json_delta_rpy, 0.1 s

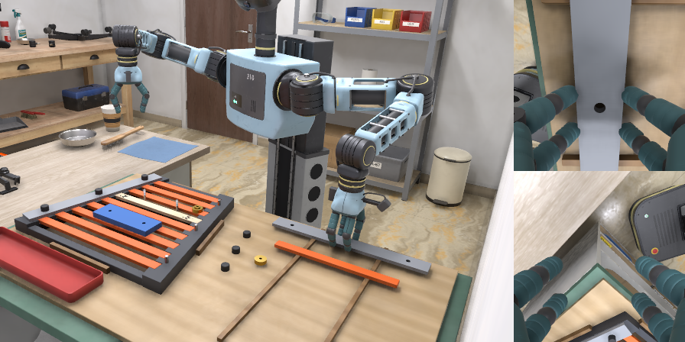R 400 -240 198, 0 0 -100, -94 34 0, 60, tips 19 -38 131, 19 38 131, -19 37 131, -19 -38 131. L 174 525 33, 0 0 -100, 91 42 0, 35, tips 18 26 130, 19 -25 131, -19 -25 131, -19 26 131. Base. Camera 903 1178 587, -54 -75 -38, -82 57 4

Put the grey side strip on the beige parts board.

{"left": {"position": {"x": 0.0, "y": -0.4, "z": 1.3}, "grip": 0.35, "thumb": {"thumb_x": 0.0, "thumb_y": 2.0, "thumb_z": 0.0}, "index": {"index_x": 0.0, "index_y": -2.8, "index_z": 0.1}, "middle": {"middle_x": 0.0, "middle_y": -2.8, "middle_z": 0.1}, "ring": {"ring_x": 0.0, "ring_y": 2.9, "ring_z": 0.1}}}
